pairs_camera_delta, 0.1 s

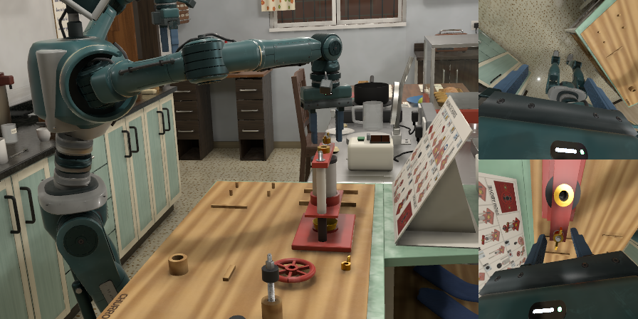R 205 -52 1377, 6 96 27, -99 9 -8, 48. L -211 -336 1787, 6 96 27, 35 23 -91, 110. Base. Camera 1442, -6 -96 -27

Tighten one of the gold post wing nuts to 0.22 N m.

R: position x=+0 y=+0 z=+0 rotation rx=-0.1 ry=-0.5 rz=-0.1 | L: position x=+0 y=+0 z=+0
